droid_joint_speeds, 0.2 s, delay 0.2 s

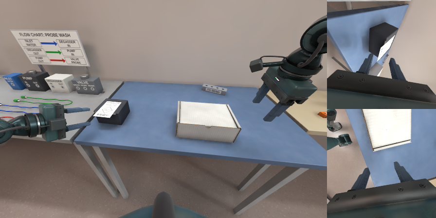R joints 135 66 -116 112 -76 92 -41, 420 -319 1024, 17 -2 -99, 98 -10 17, 69. L joints 116 97 -124 125 -81 21 -96, 460 300 952, 74 -53 -42, 45 -8 89, 46. Torso joints 309. Base. Head 0 37. Camera 116 0 1251, 80 0 -60, 0 -100 0

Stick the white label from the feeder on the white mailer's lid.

[0.00, 0.00, 0.00, 0.00, 0.00, 0.00, 0.00, 0.37, -0.10, -0.32, -0.04, -0.13, -0.29, -0.23, 0.37, 0.58, 0.000, 0.000, 0.000, 0.00, 0.00, 0.00]
